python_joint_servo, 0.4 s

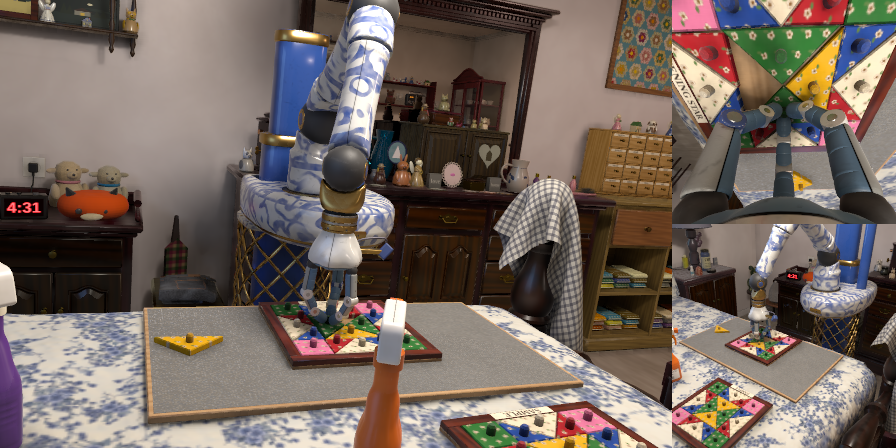R joints 1 45 -15 110 23 27 0, 483 -104 45, 1 -1 -100, 83 -55 1, 6, tips 0 -11 146, 10 6 145, -9 5 146. Torso joints 470. Base. Camera 1337 -452 388, -91 37 -20, 35 93 10
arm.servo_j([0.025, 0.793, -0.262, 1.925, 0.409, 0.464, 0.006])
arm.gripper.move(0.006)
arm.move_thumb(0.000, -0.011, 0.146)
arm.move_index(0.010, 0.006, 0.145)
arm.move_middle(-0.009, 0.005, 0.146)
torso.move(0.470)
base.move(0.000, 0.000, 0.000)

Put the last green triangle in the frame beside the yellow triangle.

arm.servo_j([0.035, 0.800, -0.260, 1.919, 0.409, 0.463, -0.002])
arm.gripper.move(0.000)
arm.move_thumb(0.000, -0.006, 0.143)
arm.move_index(0.003, 0.002, 0.142)
arm.move_middle(-0.003, 0.000, 0.142)
